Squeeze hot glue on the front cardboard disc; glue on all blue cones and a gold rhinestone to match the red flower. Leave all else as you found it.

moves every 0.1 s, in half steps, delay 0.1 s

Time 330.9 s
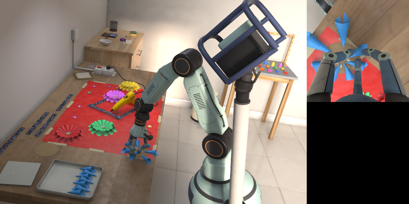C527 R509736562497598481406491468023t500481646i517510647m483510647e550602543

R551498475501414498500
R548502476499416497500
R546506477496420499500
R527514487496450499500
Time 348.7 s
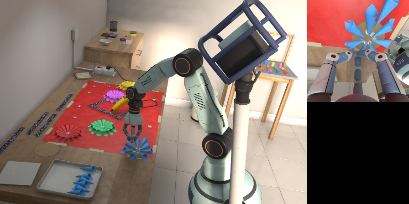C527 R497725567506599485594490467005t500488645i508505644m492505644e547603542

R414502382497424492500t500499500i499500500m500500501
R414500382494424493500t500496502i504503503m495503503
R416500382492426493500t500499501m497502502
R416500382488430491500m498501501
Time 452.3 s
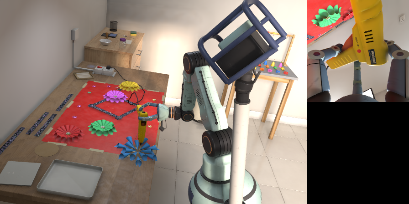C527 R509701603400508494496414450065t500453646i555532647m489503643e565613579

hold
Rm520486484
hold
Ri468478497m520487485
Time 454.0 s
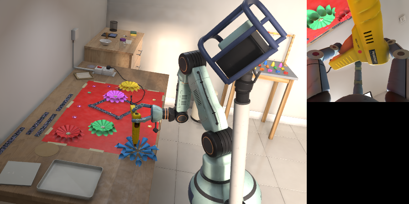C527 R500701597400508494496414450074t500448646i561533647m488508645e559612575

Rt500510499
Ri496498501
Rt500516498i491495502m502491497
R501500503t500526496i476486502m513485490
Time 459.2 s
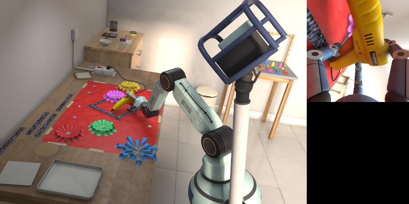C527 R498727690458519589517405528080t500445646i561535647m486511645e542642589

Rt500495500i506504498m497501500
Rt500502501i503501500m497501500
Rt500505501
Rt500504501i502501500m497501500
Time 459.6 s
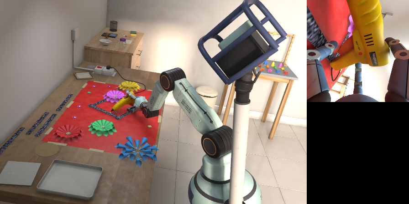C527 R498727690458519589517406528090t500440646i567539646m482512645e542642589

Ri503502499m496501500
Ri504502499m496502501
Rt500499500i503502499m495502501
Ri503502499m495502501
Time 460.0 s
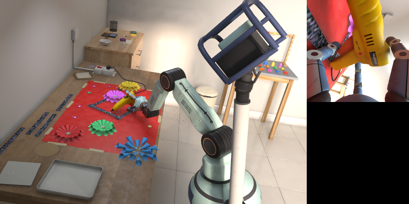C527 R498727690458519589517406528093t500443647i570540645m478513646e542642589

Ri503502499m495502501
R501500498
R503500493i502502499m497502500
R507500483i502502499
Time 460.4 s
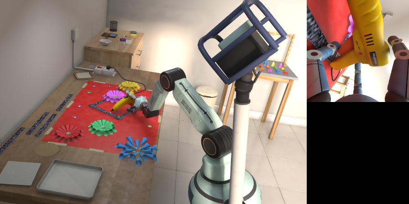C527 R499727689458519589517406528099t500442647i573542644m473515647e542642589

R515498467i502501499
R523494453i502501499
R527484442i502501499
R528482440
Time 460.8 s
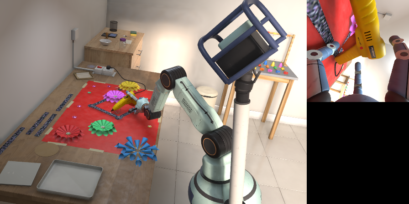C527 R502726681458519589517406528102t500442647i575543643m472516646e543636585

R520486461
hold
R500500500i501500500
hold
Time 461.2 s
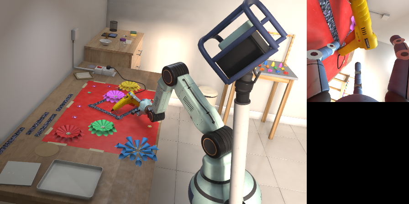C527 R506723674458519589517406528103t500442647i576544643m472516646e543632583

R493498497503500499500t500494500i483490504m478512501
R460488486503492497500t500482500i488493504m463521500
R421478471504486495500t500476500i497498503m464521501
R386466450506480491500t500482499m473516498
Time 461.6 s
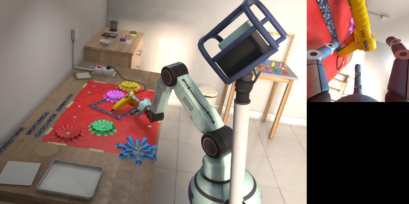C527 R500721672455518587514405527120t500431647i565537646m448530649e541631580

R369460435504474489500t500492499i505503500
R367452423502472490500
R382450418494478493500
R441460427464498509500
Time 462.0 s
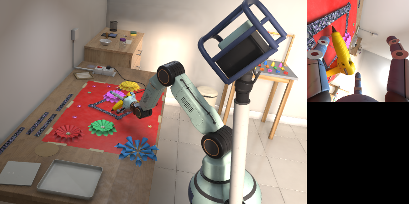C527 R471712657441520578502404527142t500418646i571541646m430541647e536625568

R501476438432520525500
R544502438416536533500
R561522427415542531500
R566518399420532511500
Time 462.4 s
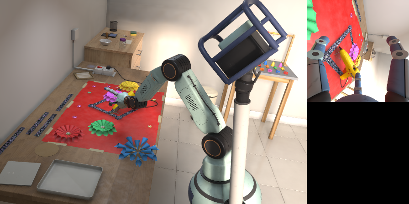C527 R473710642448547571528431567142t500418646i571541647m429541647e543611556

R565502375430514492500
R566486362441500481500
R566480361449492477500
R572508367453490473500
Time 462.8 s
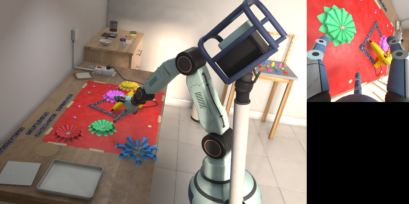C527 R487710613458579545533467589142t500418646i571541647m429541647e558597541

R577544376452492470500
R571564386448502473500
R561568395448514479500
R544554421458516486500
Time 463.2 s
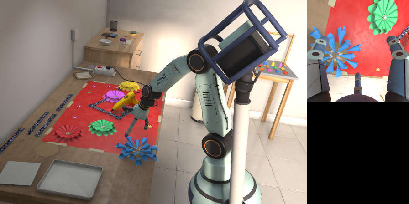C527 R503720586473596512529496596142t500418646i571541646m429541647e561595538

R527534448473510491500
R512518475487504495500
hold
R500502500498500499500
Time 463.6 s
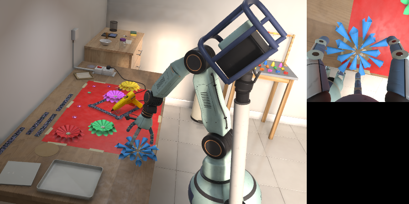C527 R508726575479598497536510593142t500418646i571541646m429541647e559596539

hold
hold
R525502514
R547508527501500498500
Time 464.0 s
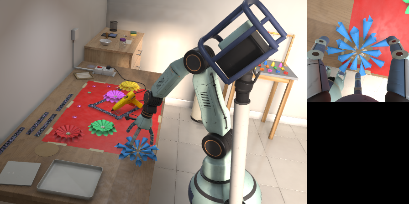C527 R508726575479598497535511593142t500418646i571541646m429541647e560596540

R556516533
R548526530
R528530517
R503528503
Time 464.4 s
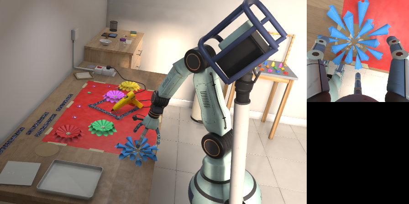C527 R519731582479598496536511593142t500418646i571541646m429541647e560597544

R492520499
R488514497
R483506495
R478502491
